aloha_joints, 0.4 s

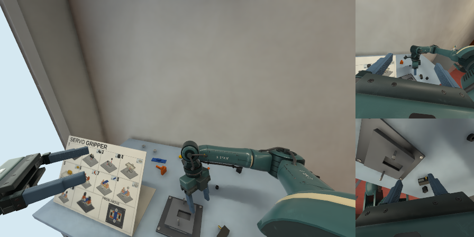R joints 57 58 -66 115 -93 106 49, 330 -259 889, -34 -3 -94, 11 -99 -1, 67. L joints 37 38 -20 121 -70 57 -25, 400 49 1164, 9 -99 -7, -99 -9 12, 110. Torso joints 396. Base. Camera 111 -44 1361, 81 -44 -39, -48 -88 0
[0.649, 0.657, -0.347, 2.120, -1.230, 1.000, -0.441, 1.00, 0.987, 1.007, -1.156, 2.008, -1.615, 1.841, 0.857, 0.61, 0.396, 0.000, 0.000, 0.000]

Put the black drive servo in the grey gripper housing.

[0.652, 0.657, -0.347, 2.120, -1.230, 1.000, -0.438, 1.00, 1.004, 1.051, -1.300, 1.995, -1.526, 1.875, 0.794, 0.64, 0.395, 0.000, 0.000, 0.000]
